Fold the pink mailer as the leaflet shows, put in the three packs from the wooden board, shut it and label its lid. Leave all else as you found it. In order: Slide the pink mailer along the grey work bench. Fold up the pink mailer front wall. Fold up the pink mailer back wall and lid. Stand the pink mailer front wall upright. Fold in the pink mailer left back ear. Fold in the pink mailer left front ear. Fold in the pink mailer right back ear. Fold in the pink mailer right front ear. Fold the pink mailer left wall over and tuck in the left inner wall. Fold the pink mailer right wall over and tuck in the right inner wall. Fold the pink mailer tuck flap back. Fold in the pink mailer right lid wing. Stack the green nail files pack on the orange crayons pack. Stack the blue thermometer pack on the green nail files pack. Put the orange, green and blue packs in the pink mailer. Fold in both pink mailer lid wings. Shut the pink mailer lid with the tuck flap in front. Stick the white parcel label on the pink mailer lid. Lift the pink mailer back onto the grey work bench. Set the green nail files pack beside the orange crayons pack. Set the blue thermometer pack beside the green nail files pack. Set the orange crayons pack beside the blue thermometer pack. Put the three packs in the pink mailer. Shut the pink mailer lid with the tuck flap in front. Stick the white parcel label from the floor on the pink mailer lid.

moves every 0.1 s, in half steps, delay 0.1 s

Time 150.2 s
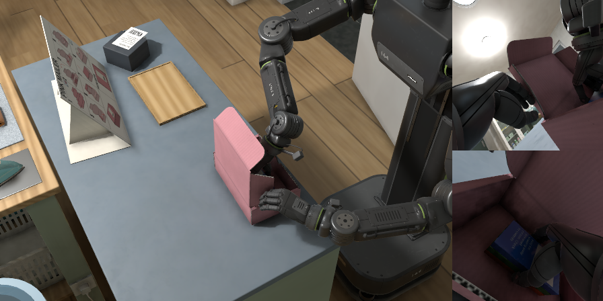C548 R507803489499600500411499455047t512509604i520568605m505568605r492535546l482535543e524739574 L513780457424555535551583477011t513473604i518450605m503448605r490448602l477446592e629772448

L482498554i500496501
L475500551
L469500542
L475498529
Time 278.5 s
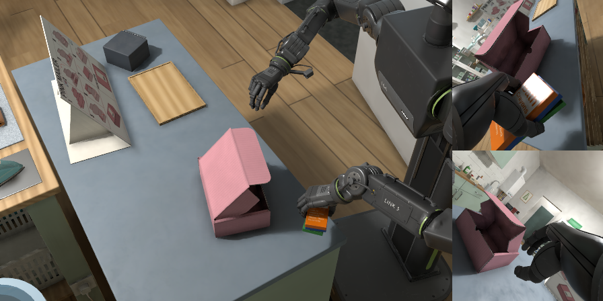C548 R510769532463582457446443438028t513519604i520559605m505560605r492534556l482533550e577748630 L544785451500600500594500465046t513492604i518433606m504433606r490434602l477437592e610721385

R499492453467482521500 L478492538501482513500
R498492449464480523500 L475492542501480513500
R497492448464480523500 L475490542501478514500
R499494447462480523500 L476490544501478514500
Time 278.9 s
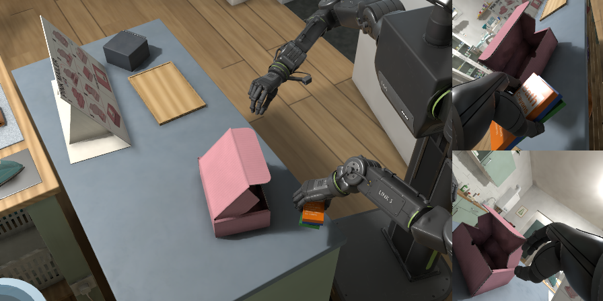C548 R510767525459570441458428444028t513519604i520559605m505560605r492534556l482533550e577755627 L541784456495600500596505473046t513492604i518433606m504433606r490434602l477437592e604723387

R499494447462478523500 L476490544501478514500i500509499l501501500
R499494447464478523500 L476490544501480514500
R496492446464478523500 L476490544501480514500e434520534
R493492445466480522500 L478492543501480514500e434518539
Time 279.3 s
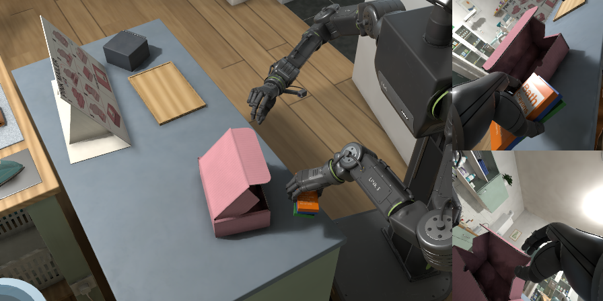C548 R509765514460546421477411460028t513519604i520559605m505560605r492534556l482533550e571764618 L536782464486599499598514487046t513492604i518433606m504433606r490434602l478437592e590728392

R480490448473486515500 L478492543501478514500e431518544
R466488451484492508500 L477492545501478514500e418488553
R461482461 L478492547503480514500e392414576
R466476473 L477490545501480513500e378346612
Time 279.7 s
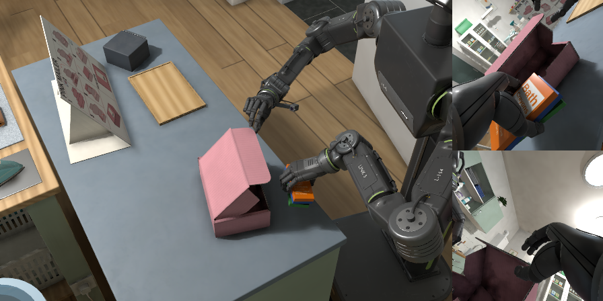C548 R504763505463531412488405472028t513519604i520559605m505560605r492534556l482533550e564769610 L531781472478598498598522500046t513492604i518433606m504433606r490434602l478437592e576725401

R473470485 L475490540499480513500e385318646
R480466493 L475488535499476513500e408332667
R484462498 L475488535499476513500e433364670
R486464497 L477488535499478513500e457400659
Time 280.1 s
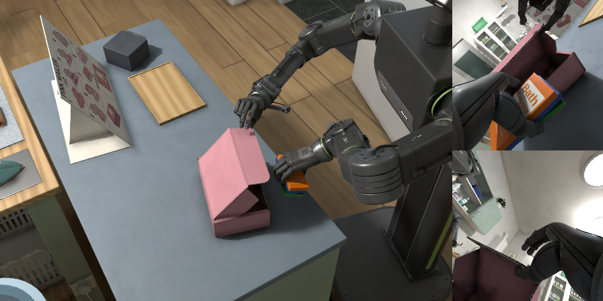C548 R499759502463531412488405472028t513519604i520559605m505560605r492534556l482533550e559767608 L526780479471595496595530512046t513492604i518433606m504433606r490434602l478437592e559698427

R492474497 L485492523499484509500e476440610
L494494513
R501494497
hold
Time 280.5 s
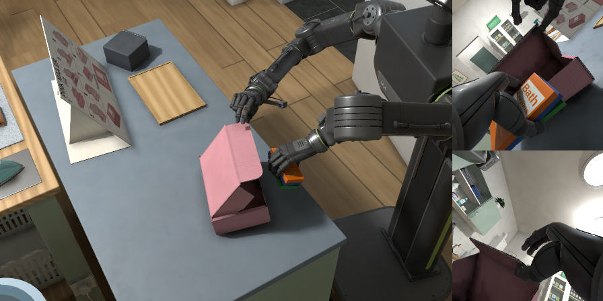C548 R497755502463531412488405472028t513519604i520559605m505560605r492534556l482533550e557766607 L523779483466594493592534520046t513492604i518433606m504433606r490434602l478437592e556690441

hold
Rt500501500
hold
L504500499
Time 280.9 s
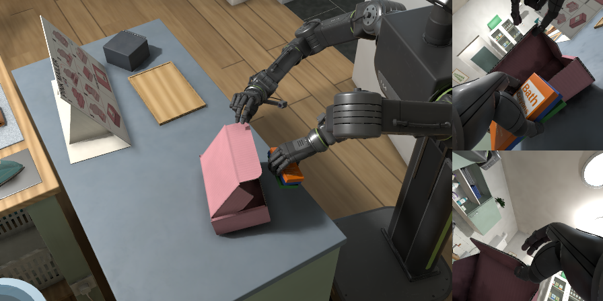C548 R497755502463531412488405472028t513519604i520559605m505560605r492534556l482533550e557766608 L523779483466594493592534520046t513492604i518433606m504433606r490434602l478437592e556690441

R505498496 L506500498
hold
Lt501481498
Rt500501500 L504498499
hold
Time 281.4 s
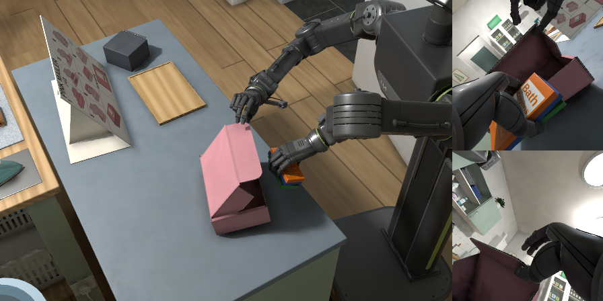C548 R498755502463531412488405472028t513519604i520559605m505560605r492534556l482533550e557766607 L524779483466594493592534520046t513492604i518433606m504433606r490434602l478437592e556690441

hold
R508508499
R515518501
R518524502
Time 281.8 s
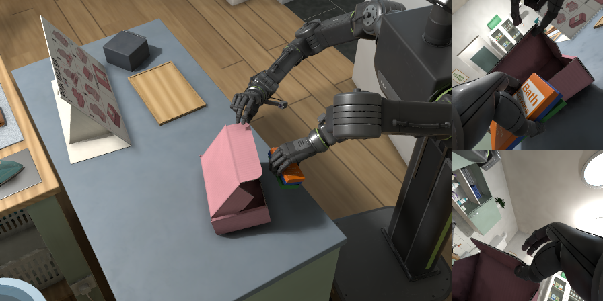C548 R498756502463531412488405472028t513519605i520559605m505560605r492534556l482533550e558767607 L524779483467594493592534520046t514492604i518433606m504433606r490434602l478437592e556690441

R520526503
R521526505
R523526508t500499500
R524522518504498499500t500499500
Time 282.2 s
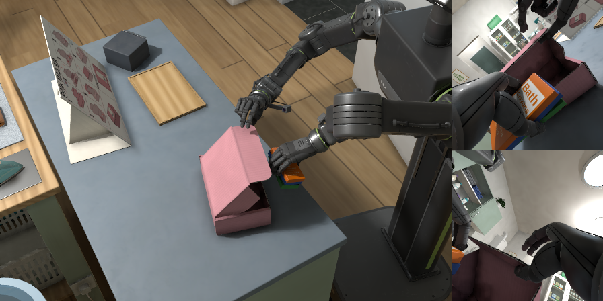C548 R502761503463531412488405472028t513519605i520559605m505560605r492534556l482533550e562769608 L524779483467594493592534520046t514492604i518433606m504433606r490434602l478437592e556690441

R529516530506496498500t500499500
R532514537507494497500t500501500
R532512539t500501500
R524508527504496500500
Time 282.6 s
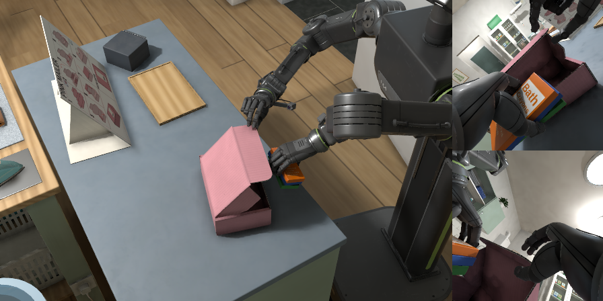C548 R506764507465534413487406469028t513519605i520559605m505560605r492534556l482533550e564766613 L524779483467594493592534520046t514492604i518433606m504433606r490434602l478437592e556690441

hold
hold
hold
Lt499481497m500507498
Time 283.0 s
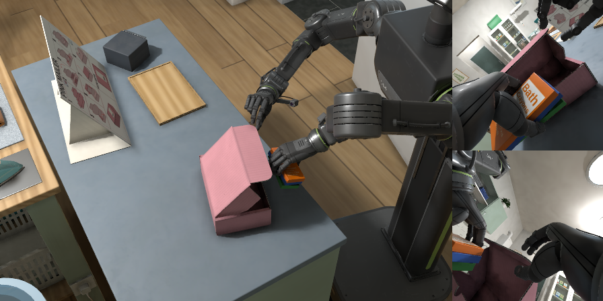C548 R508765510466535413488406468027t513519605i520559605m505560605r492534556l482533550e566763616 L524779483467594493592534520046t514492604i518433606m504433606r490434602l478437592e556690441

hold
R503502503502500499500t500503500i500498500m500497500
R501526519506494498500t500505500i500492500m500495500
R499550535511488496500t500505500i500496500m500495500
R492566533511486496500t500505500i500495500m500495500
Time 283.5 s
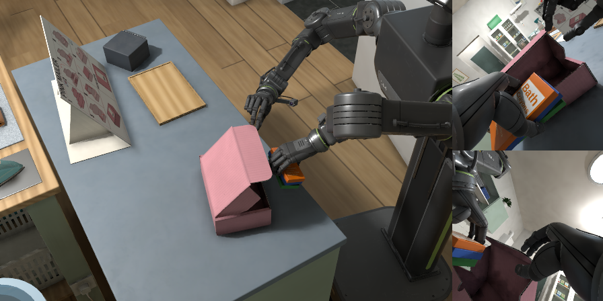C548 R508768513469537413488407465019t513523605i520554605m505555605r492534556l482533550e565761618 L524779483466594493592534520046t513492604i518433606m503434605r490434602l478437592e556690441

R484568519511488496500t500504500i500496500m500495500
R474558495509492496500t500504500m500495500
R472546477t500507498i500497499m500496498r500500499l500500499
R474536472t500501500i500499500m500499500l500499500
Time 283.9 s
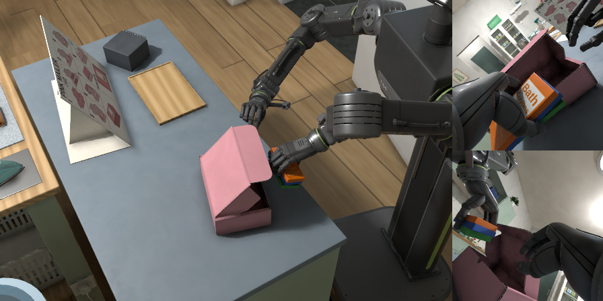C548 R504779514475542413488409459008t513529604i520550605m505550605r492534556l482533550e561760615 L524779483467594493592534520046t513492604i518433606m503434605r490434602l478437592e556690441

R480530476504500500500t500505498i500497499m500498499l500500499
R488526485t501510497i499495499m500495499r500500498l500500498
R497522493t500501500i500499500m500499500r500500501l500501500
R500514496t500502500i500499500m500499500r500500499l500500499
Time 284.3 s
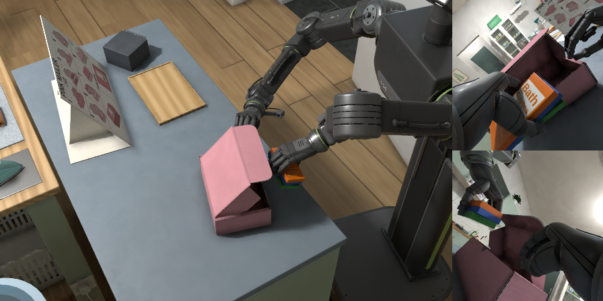C548 R501784511475544414488410458000t513536602i519546604m505546604r492534554l482533549e559763611 L524779483467594493592534520046t513492604i518433606m503434605r490434602l478437592e556690441

Rt499493502i501503501m500504501r500500501l500500501
Rm500503501
hold
hold
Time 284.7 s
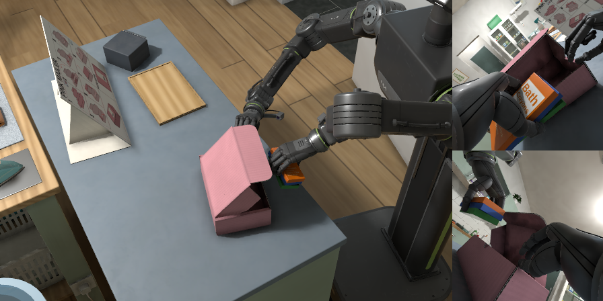C548 R501785511475544414488410458006t513531604i520549605m505550605r492534555l482533550e559763611 L524779483466594493592534520046t513492604i518433606m503434605r490434602l478437592e556690441

R502502499t500498501 L486504497498500507500e495496521
L471508496497502514500e493496542
R502504499t500497501 L457512495496502519500e489502539
L452510493496502517500e490512525
Rt500495501 L451506491498500511500e492522497
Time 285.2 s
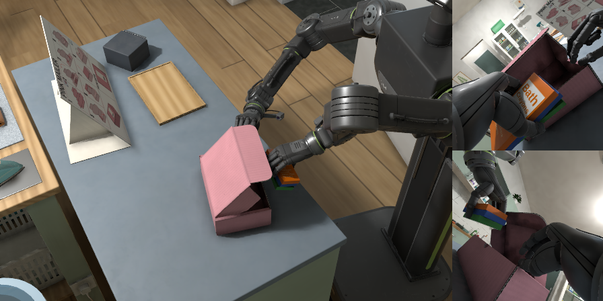C548 R501786511475544414488410458005t513532604i520549605m505550605r492534555l482533550e559764611 L518781483460591492589541519046t513492604i518433606m503434605r490434602l478437592e555691446

Rt500494502 L451502489499500509500e496528474
Rt499493502 L450500487t498481498i499509498l499500500e498534462
Rt499492502 L452500487500500504500e500536457
L452500487500500504500e500538457
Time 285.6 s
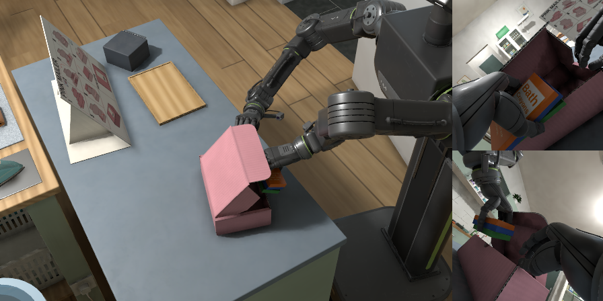C548 R501786511475544414488410458004t513533604i520549605m505550605r492534555l482533550e559764611 L510782481456589491587545518046t513492604i518433606m503434605r490434602l478437592e554694443

Rt499491502 L454502488e501540459
L459506488e502542461
Rt499490502 L463512489500500500500e503546463
L467518492e502550467
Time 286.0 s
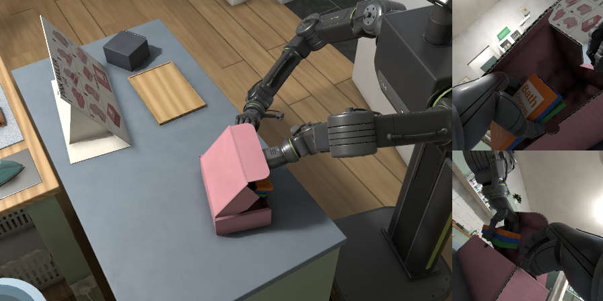C548 R501785511475544414488410458005t513532604i520549605m505550605r492534555l482533550e559764611 L502782480454588490587547518046t512493604i517434605m503434605r490434602l477437592e554701436

Rt499489501 L471522492501500497500e503552469
L483518494
Rt499488502 Lt501480498i500508499m500506499l500501500
L499502498
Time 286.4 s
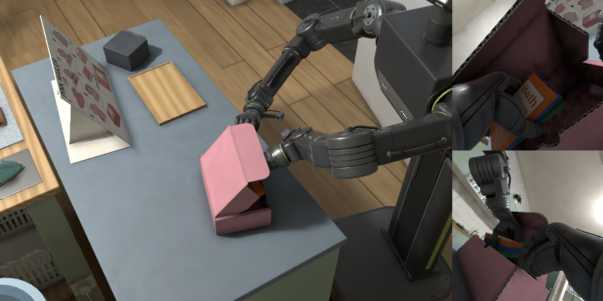C548 R501785511475544414488410458006t513531603i520549605m505550605r492534555l482533550e559763611 L497786478456589491587545518046t512493604i517434605m503434605r490434602l477437592e555709431

Rt499488502
Rt499487502
hold
Rt499487503
Rt499486503
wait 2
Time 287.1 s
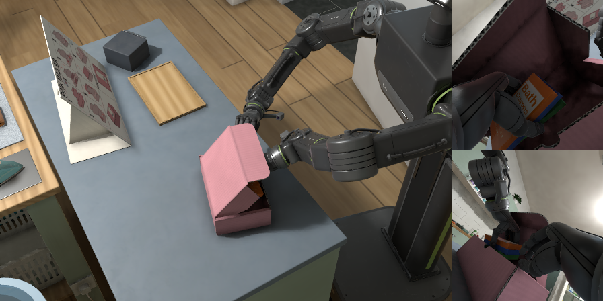C548 R501785511475544414488410458006t513531604i520549605m505550605r492534555l482533550e559763611 L496786478456589491587545518046t513493604i517434605m503434605r490434602l477437592e555710431

Rt499486502 L495516498502500493500e500518496
Rt499485502 L492532497503500486500e503536486
L490546495505500481500
L492548497505500479500
Rt499484503 L497546497506500472500e502530493
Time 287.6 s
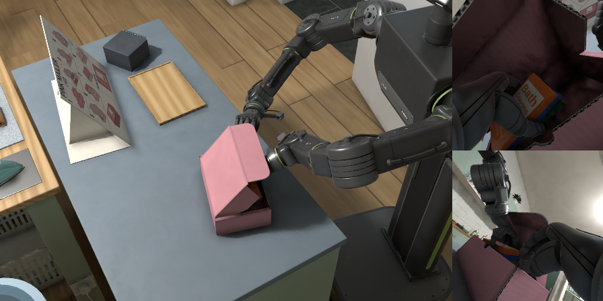C548 R501785511475544414488410458006t513530604i520549605m505550605r492534555l482533550e559764611 L495792478463593492591538519046t513493604i517434605m503434605r490434602l477437592e555715429

L502542499507500467500e503528490
L504534500507500467500
Rt499484502 L506530500508502471500
L504522500507502474500
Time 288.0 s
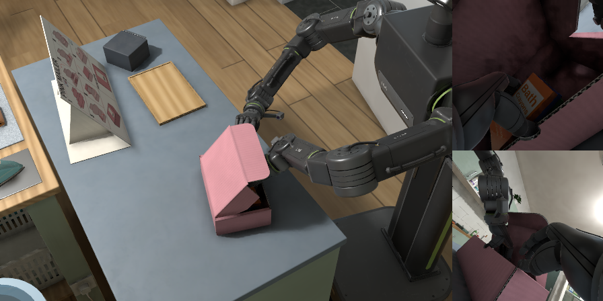C548 R501785511475544414488410458006t513530605i520549605m505550605r492534555l482533550e559764611 L495799478480598495596520520046t513493604i517434605m503434605r490434602l477437592e555719428

L506518500506500476500
Rt499483502 L504512500
hold
Rt499482501 L502500499501500497500
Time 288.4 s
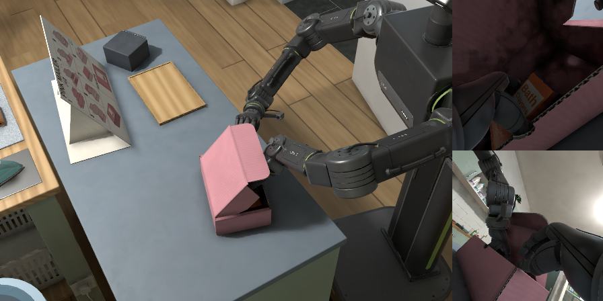C548 R501785511475544414488410458007t513530605i520549605m505550605r492534555l482533550e559764611 L496803478492600498598508520046t513493604i517433605m503434605r490434602l477437592e555719429

hold
hold
hold
L502500499t500490500i500504500m500503500r500501500
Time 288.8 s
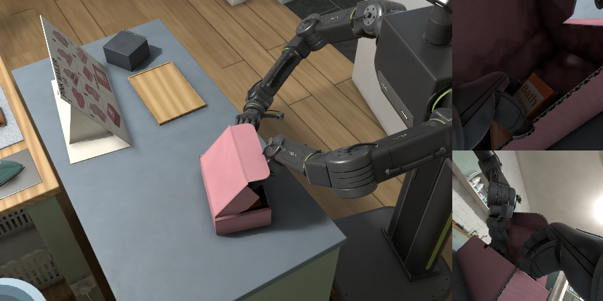C548 R501785511475544414488410458007t513530603i520549605m505550605r492534555l482533550e559764611 L497803478493600499598507520046t513493604i517433605m503434605r490434602l477437592e555719429

Rt499482503 L502502499t499500500i500501500m500501500r500501500
L500502500t500501500i500499500m500499500r500499500l500499500
L497500499t500501500i500498500m500498500r500498500l500498500
Lt500501500i500497500m500497500r500497500l500497500
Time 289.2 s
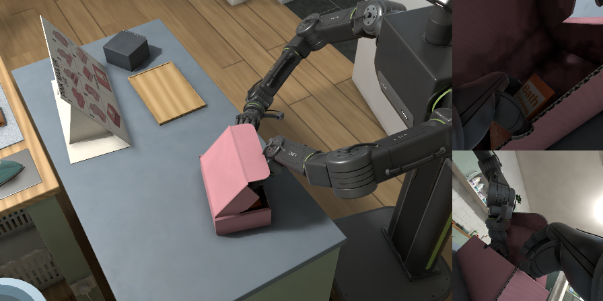C548 R501785511475544414488410458007t513529604i520549605m505550605r492534555l482533550e559764611 L496803478493600499598507520050t513495604i517432605m503433606r490433602l477437592e555719429

Rt500481502 L499496498t500502500i500497500m500497500r500497500l500496500
L502482499t500506500i500493500m500492500r500491500l500489500
L504468499500500504500t500504500l501489500
L504456500497500510500t500501500i500495500e504470494
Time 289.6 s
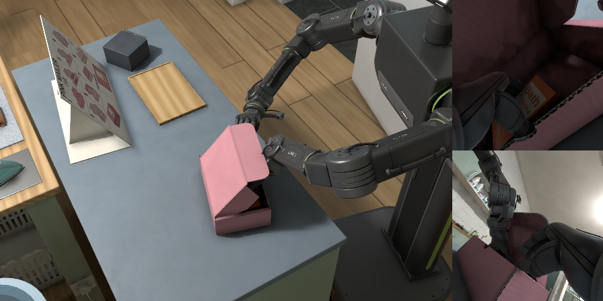C548 R501785511475544414488410458007t513530604i520549605m505550605r492534555l482533550e559764611 L496801478492600499598508520062t513500605i517425605m503425606r490425602l476425592e555718428

L504450500497500514500i500498500l500497499
L504446500495500521500t500498500
L504444500495500526500
L506444500493500533500
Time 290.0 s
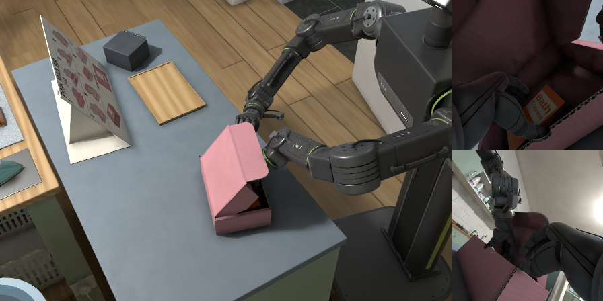C548 R501785511475544414488410458007t513530604i520549605m505550605r492534555l482533550e558764611 L496792478481598496596519520062t513498604i517423605m503424606r490423602l477423591e556713426

L509446501491500538500
L517450504491500538500e500488500
Rt500481503 L528456506492500535500e498490505
L543468511494500528500e494480513
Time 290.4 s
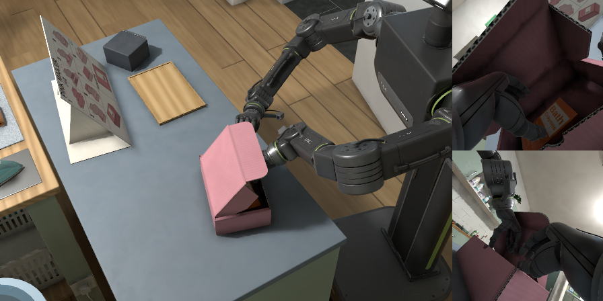C548 R501785511475544414488410458008t513529604i520549605m505550605r492534555l482533550e558764611 L498783478461592492590540519062t513498604i517423605m503424606r490423602l477423591e557711426

L556482517497500520500e482430565
L564492516498500511500e479392611
L569496512e484380635
L576498509498498494500e497406613
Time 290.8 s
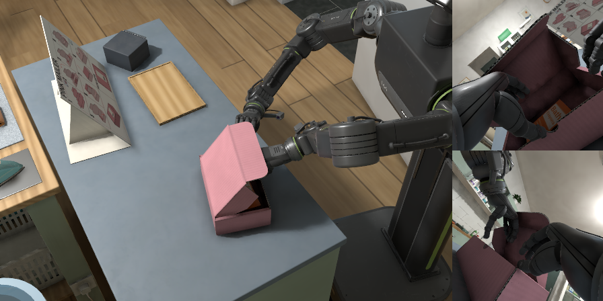C548 R501785511475544414488410458007t513530605i520549605m505550605r492534555l482533550e559764611 L508780481452587492586549517062t513498604i517423605m503424606r490423602l477423591e554697440

L583498509501498487500e506434575
L586500512503498480500e510454548
Rt499481501 L582500513503498480500e508466531
L559502509e505480524
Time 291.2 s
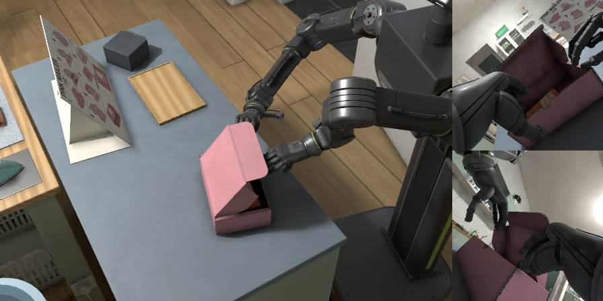C548 R501785511475544414488410458007t513529605i520549605m505550605r492534555l482533550e558764611 L522780484459591492589541519062t513498604i517423605m503424606r490423602l477423591e555688450

L534502504501500491500
R502506499
hold
hold
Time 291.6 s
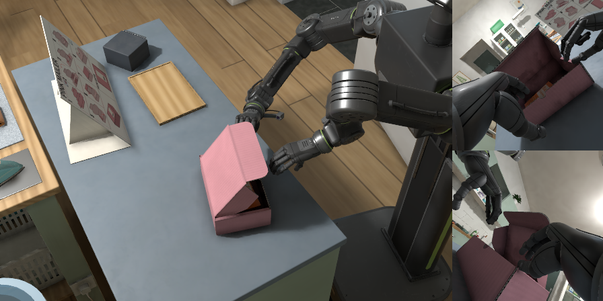C548 R501785511475544414488410458008t513529604i520549605m505550605r492534555l482533550e558764611 L526780484463593493591538519062t513498604i517423605m503424606r490423602l477423591e556687451

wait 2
R510482503502504499500t500474501i500507500m500507500 L505488470502516499500t500494500i500505500m500505500r500506500l500505501e517492438
R519454505504508499500t500467500i500513500m500512500 L509476441504532499500t500489500i500511500m500511500r500512500l500511501e541488368
R537420507506522498500t500461497i500516500m500516500 L515466417508542499500t500488500i500511500m500512500r500513500l500512500e577502296
R555396504509532496500t500469495i500513500m500513500 L518464409510546498500t500489500i500511500m500512500r500512500l500508499e619530259
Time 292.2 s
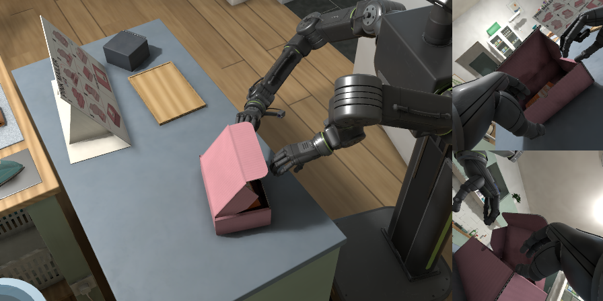C548 R501782511473544414487410458027t513516605i520555605m505556605r492534555l482533550e560762613 L526779481463593496592537512052t513493605i517429605m503428606r490429602l477429593e558685443

R560384494511540496500t500495498 L518462407509548501500t500490500i500512500m500513500r500512500l500507499e662556255
R552382480511542496500t500515502 L513462407509550501500t500490500i500512500m500513500r500512500l500511500e692568288
R536388465510546494500t500518503e556610418 L496462407509550501500t500490500i500511500m500507499r500507500l500511500e693562339
R516394453509548495500t500513501e524620368 L475460407510548498500t500491500i500506500m500506499r500505500l500505500e665548395
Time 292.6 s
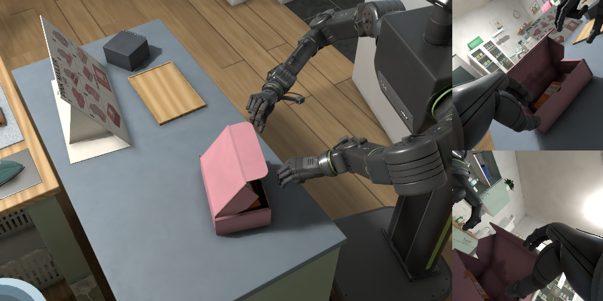C548 R510762510456551426474414456056t513500604i520568605m505569605r492534555l482533550e574771613 L528772464466593512592536485020t513479605i518445606m503446606r490446602l477443592e589694397

R496408441509548495500t500507500 L443458408511546496500t500496500i500504500r500503500l500503500e606522446
R485424433506544493500 L418454416513542495500m500501500e541498484
R482452443504532494500 L419456435512534498500t500495498i500504498m500502499
R483476457503520497500 L438466456508524499500t500498500i500500499m501500500e481486512
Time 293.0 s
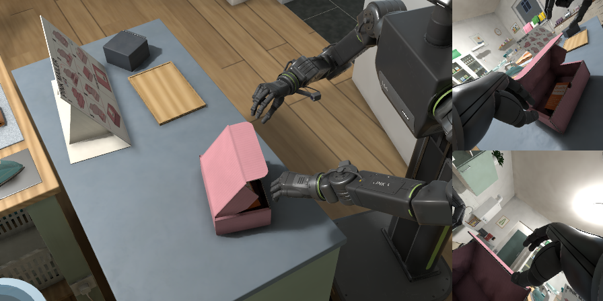C548 R509749501442556441461417460047t513509604i520568605m505569605r492534555l482533550e573785592 L521767451473593524587534465010t513473605i518450606m503450605r490450602l477448592e602696391

R485492473503512497500 L459478471506516498500i500499500e481500507
R488498479502508499500 L467484476503512497500m500500501e484512502
R488500481502506499500 L469486476502510495500e481518501
R487504477502506499500 L467486476503510497500e481520501
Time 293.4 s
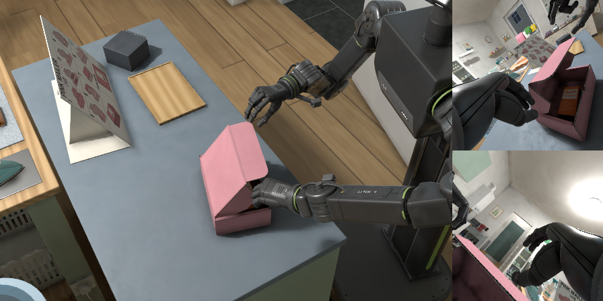C548 R506746495438558448455419463046t513510604i520568605m505569605r492534555l482533550e569788578 L511762445478592532583535456008t513471605i518450605m504450605r490450602l477448592e599695392

R479506467503508497500 L445490481506514493500e454520514
R469508454502514495500e481502430 L411490492508516488500e416530533
R468506457502514495500e478496438 L386498516512514480500e384536556
L379512547514506475500
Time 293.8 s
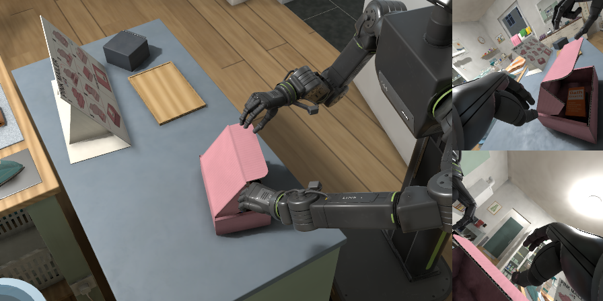C548 R502747488436561453451420464046t513510604i520568605m505569605r492534555l482533550e567789567 L500760441487592537581532450008t513471605i518450605m503451606r490450602l477448592e586700397

R492500490 L385524573513500473500
L393532589512496476500
L405544599510492481500
L418558603508490486500
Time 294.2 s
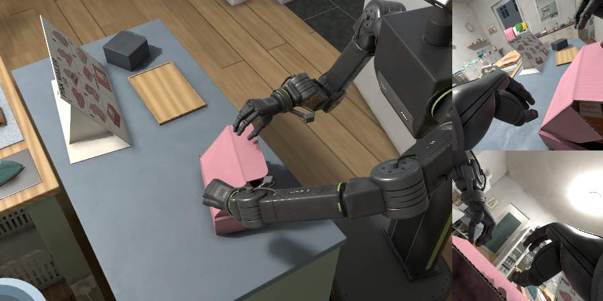C548 R499748486435562455449421465046t513510604i520568605m505569605r492534555l482533550e566788565 L482764450500590543584523450008t513471605i518450605m503451606r490450602l477448592e570705409

L430570607505490490500
L438576606502490493500
L454578591e455588595
L474580566500494500500
